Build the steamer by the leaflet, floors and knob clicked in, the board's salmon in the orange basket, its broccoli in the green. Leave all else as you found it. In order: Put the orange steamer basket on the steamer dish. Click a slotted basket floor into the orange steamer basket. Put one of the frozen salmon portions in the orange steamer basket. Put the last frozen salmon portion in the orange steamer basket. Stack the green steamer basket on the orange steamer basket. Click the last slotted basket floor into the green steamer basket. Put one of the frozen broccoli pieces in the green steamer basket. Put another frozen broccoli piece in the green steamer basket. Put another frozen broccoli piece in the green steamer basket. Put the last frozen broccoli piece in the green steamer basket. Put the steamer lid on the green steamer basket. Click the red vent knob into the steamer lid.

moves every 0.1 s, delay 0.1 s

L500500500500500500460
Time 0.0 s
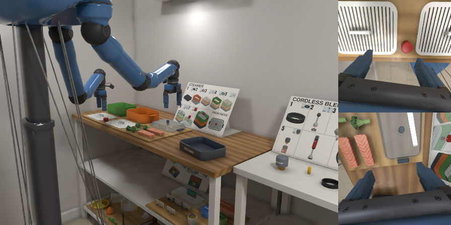C513 R503589685500600501572500570094e463542616 L385607750501600504552503414094e369571673

R509500489501503500500 L493499501502502500460
R524499473502507499500 L483497504506506501460
R533500461502509499500 L472495505509510503500
R535500457502510499500 L462494506509513506460
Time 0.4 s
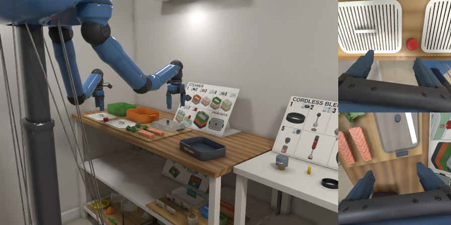C513 R510589677501600503576498565094e465545612 L380606751500600510546508412082e368572671

R533500455502510498500 L457494507507514507460
R530500456501510498500 L456494508507514508468
R527500456501511498500 L455495508505514509500
R525500454501511498500 L456495507500514510500
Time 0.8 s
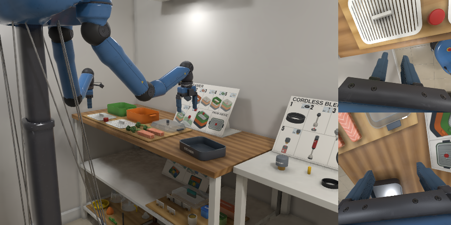C513 R524589658503600505585494552094e469552601 L361603754493597522525523406028e364573667

R523501453501510498500 L457495506496513510500
R522501452501510498500 L458495504492513509500
R520501451502511498500 L458495504490513508500
R517502450502511498500 L457494504490513507500
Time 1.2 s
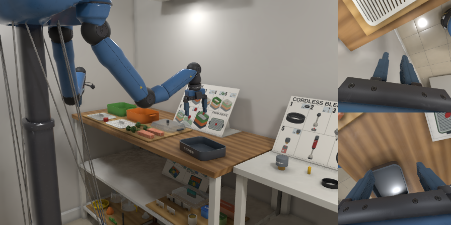C513 R535589637508599507592490537094e470558589 L342601757484597516501517401028e360572671

R514502450501511498500 L463495503490511505500
R512502450500511497500 L473496501490508503500
R510503449500511497500 L485497501493505501500
R508503449501511498500 L494499500
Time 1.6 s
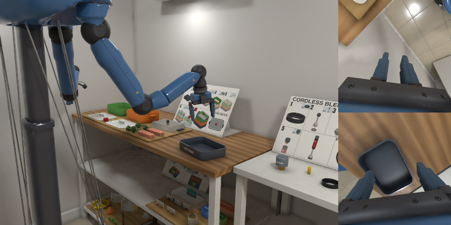C513 R541590614513599508597486521094e469563578 L327600758480598504486501401028e355568680

R506504449501511498500
R503505449500511497500
R500505449500512497500
R498505449501512497500
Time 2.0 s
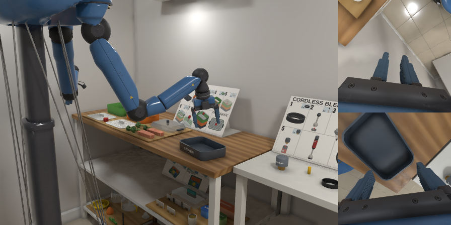C513 R543592592518598507598482503094e464568568 L327600758480598503485500401028e354567681

R495506450500511497500
R493507451500511497500
R491508452500512497500
R489509452500512497500
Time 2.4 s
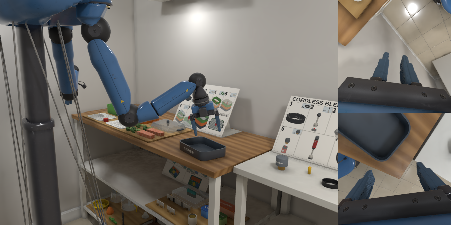C513 R541595569523597504596478486094e457571559 L327600758480598503485500401028e354567681

R486510453499512497500
R484511454499512497500
R481512455499512497500
R479513457499512497500
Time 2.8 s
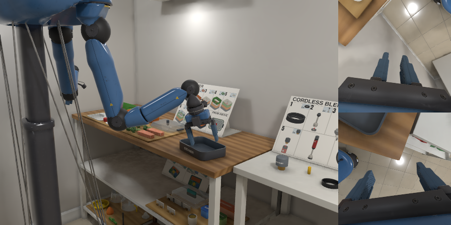C513 R535599549528596500591473468094e446574554 L327600758480598503485500401028e354567681

R477514459499512497500
R476515460499513497500
R474517462499513498500
R472519463499512498500
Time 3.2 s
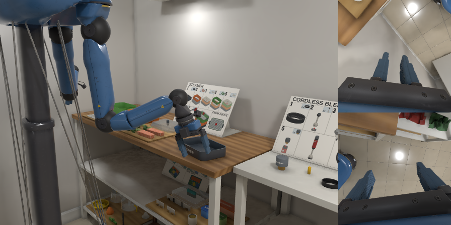C513 R524606530532595493582469452094e434576553 L327600758480598503485500401028e354567681

R478514474499509498500
R490506489
R499501498499501500500
hold
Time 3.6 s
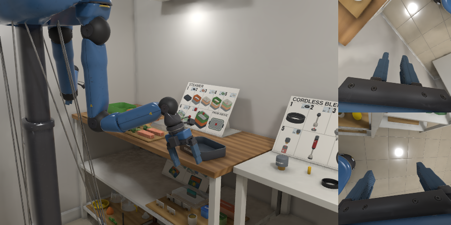C513 R517611521533594489576467444094e426576555 L326600758480598503485500401028e354567681

hold
hold
B500500499
B499500493
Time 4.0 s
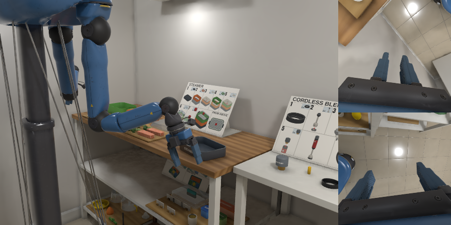C513 R517611521532594489576467444094e426576555 L327600758480598503485500401028e354567681

B497500482
B495501469
B493501458
B491501448
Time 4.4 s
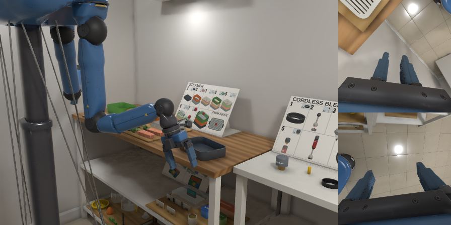C513 R509611509531594486570467437094e421576550 L341600761480598505476500403028e361567682

B490501440
B489502433
B489502429
B488502426
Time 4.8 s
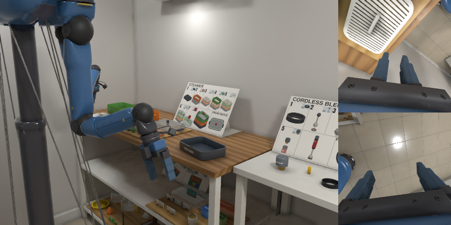C513 R490611485528594481558467426094e412576543 L367599763481598509460500408028e372567682

B488502424
B488503426
B489502429
B490502435
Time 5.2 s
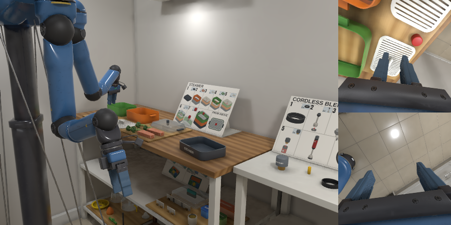C513 R459611460523594475540467414094e397576534 L403599759484598513440500420028e389567679

B491501442
B492501451
B494501461
B495501473
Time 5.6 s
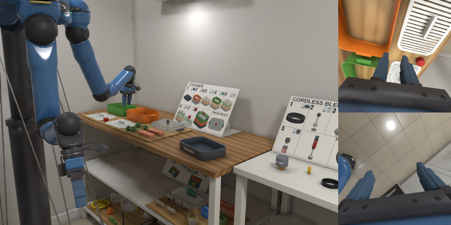C513 R433611447519594471525467409094e383576530 L428599750486598515428500431028e402567674

B497500485
hold
hold
hold
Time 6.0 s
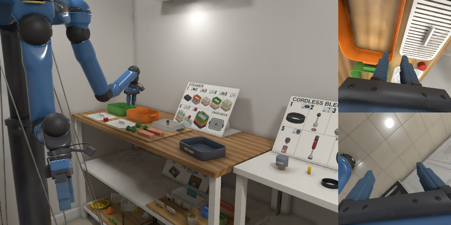C513 R426611445518594470521467408094e379576529 L433600748487598516425500434028e406567672

hold
hold
hold
L500512500
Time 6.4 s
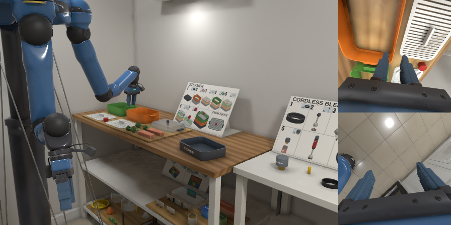C513 R427611445518594470522467408094e379576529 L434600748487598516425500434028e406567672

L501526500
L501535499
L501538499
L500533500
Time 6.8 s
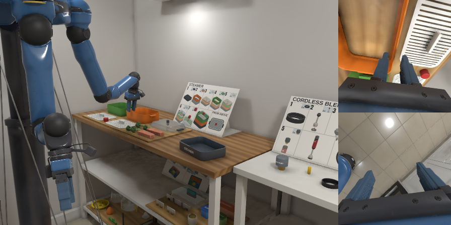C513 R427611445518594470522467408094e379576529 L434614748486598515425500434028e404568669

L500524500
L500513500
hold
hold
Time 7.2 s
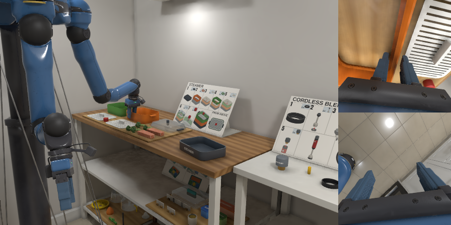C513 R427611445518594470522467408094e379576529 L434621748487598516425500434028e404569669

hold
hold
L500500500500500500472
hold
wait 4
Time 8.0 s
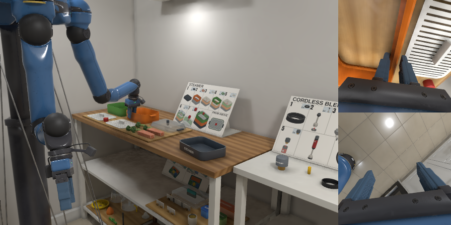C513 R427611445518594470522467408094e379576529 L434621748487598516425500434017e404569669

hold
hold
L500497500
L500483499
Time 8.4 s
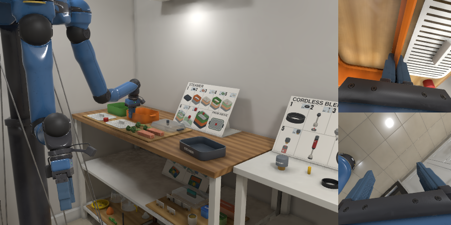C513 R427611445518594470522467408094e379576529 L434620748487598516425500434007e404569669

L502467496
L509462485500501500500
L516465472
L521476462500501500500
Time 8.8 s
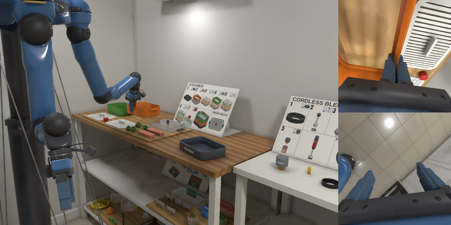C513 R427611445518594470522467408094e379576529 L437607743487598516424500435007e405569668

L525487457500501500500
L527496455501502499500
L527500454502502497500
L527501454502502496500
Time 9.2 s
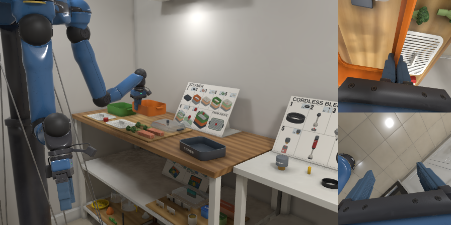C513 R427611445517594470522467408094e379576529 L448602725488598518423502437007e406571659

L527501454502502496500
L527502454501502496500
L527502454501502496500
L528501454500502497500
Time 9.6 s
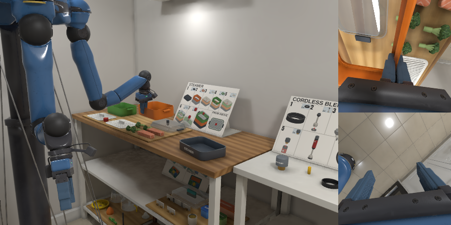C513 R427611445518594470522467408094e379576529 L460603704493597521421508439007e403574649

L528501453500502497500
L528502453499502496500
L527502454499502496500
L527501454499502497500
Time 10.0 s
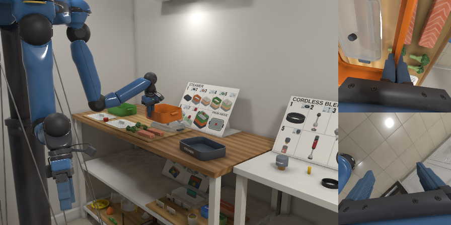C513 R427611445517594470522467408094e379576529 L472604684498598522420511441007e403575644

L528501453498502497500
L528501453498502498500
L528501453498502499500
L527501452498502499500
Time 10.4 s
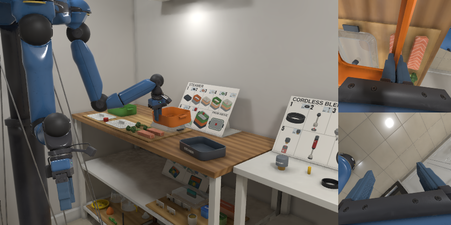C513 R427611445518594470522467408094e379576529 L484604663501598520418512444007e408574640

L527501453498502500500
L527501453498502501500
L526501453498502501500
L525501453498502503500
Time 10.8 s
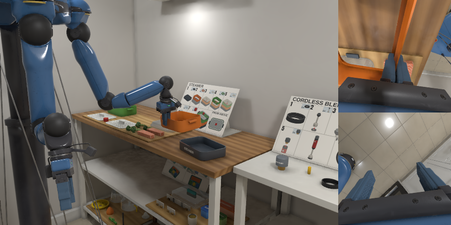C513 R427611445518594470522467408094e379576529 L496605643500598518417510446007e418571636

L526500454499501504500
L526500454500501505500
L525501454500501505500
L525500454500502504500
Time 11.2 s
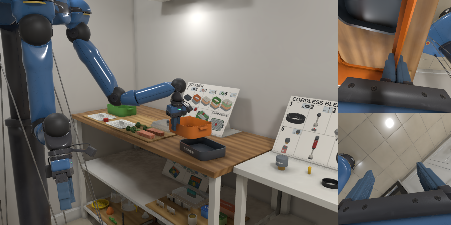C513 R427611445518594470522467408094e379576529 L507606622492598517415502447007e432564628

L525500455500502502500
L522500460500501500500
L517499469500501499500
L510499483
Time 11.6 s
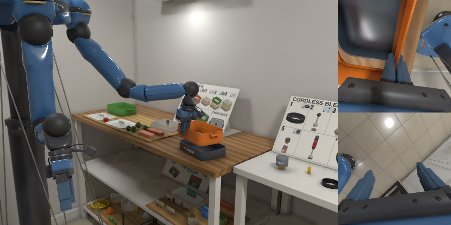C513 R427611445517594470522467408094e379576529 L517607604488598518414499449007e446551618

hold
hold
L500499501
hold
